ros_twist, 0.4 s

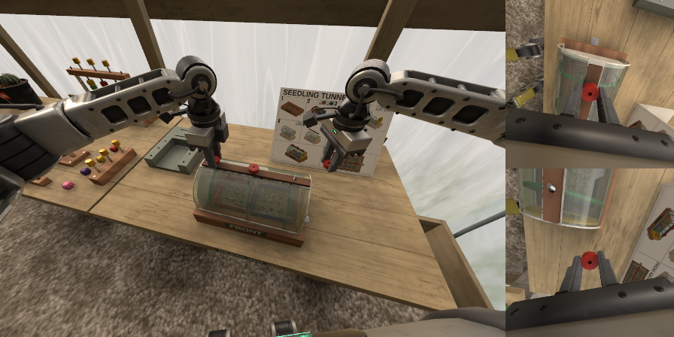R 418 -248 208, 0 -1 -100, 100 9 0, 26. L 462 61 210, 0 0 -100, 94 -35 0, 25. Base. Head -6 47. Camera 119 -8 532, 68 -7 -73, -10 -99 0

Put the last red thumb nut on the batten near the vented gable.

right_twist: {linear: {x: -0.018, y: 0.098, z: 0.033}, angular: {x: 0.01, y: 0.01, z: 0.69}}
right_gripper: {position: 0.000}
left_twist: {linear: {x: 0.000, y: 0.000, z: 0.000}, angular: {x: 0.00, y: 0.00, z: 0.00}}
left_gripper: {position: 0.000}
cmd_vel: {linear: {x: 0.000, y: 0.000}, angular: {z: 0.000}}
head: {pan: 0.00, tilt: 0.00}
